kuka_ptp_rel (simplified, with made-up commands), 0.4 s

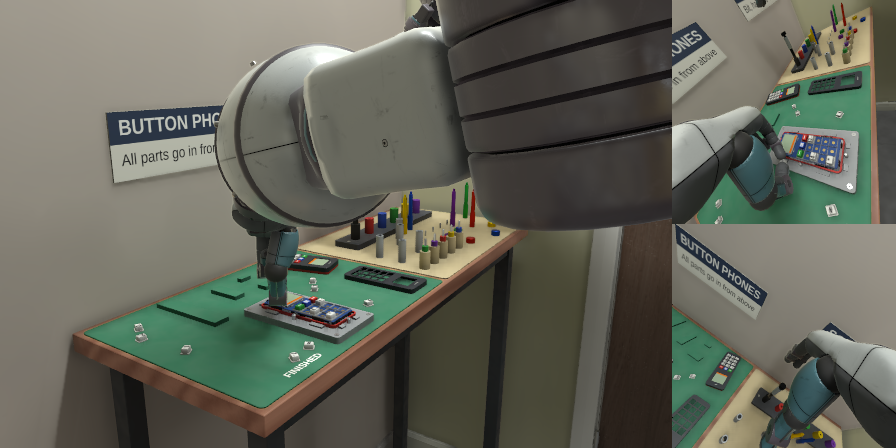R joints 84 25 -35 118 33 -115 47, 711 -82 1058, 0 0 -100, 100 0 0, 119, tips 21 -14 152, 30 130 154, 6 130 155. L joints 102 69 -87 108 90 -44 -17, 690 294 843, 1 1 -100, -62 79 0, 0, tips 24 -44 133, 27 -71 136, 9 -55 79. Torso joints 407. Camera 254 901 1146, 47 -84 -25, -87 -49 -1

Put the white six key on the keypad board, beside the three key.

R: PTP_REL {A1 -0.10, A2 0.02, A3 -0.04, A4 0.04, A5 -0.04, A6 0.03, A7 0.03}
L: PTP_REL {A1 -0.99, A2 -4.31, A3 1.53, A4 -2.34, A5 14.46, A6 -10.43, A7 -29.79}
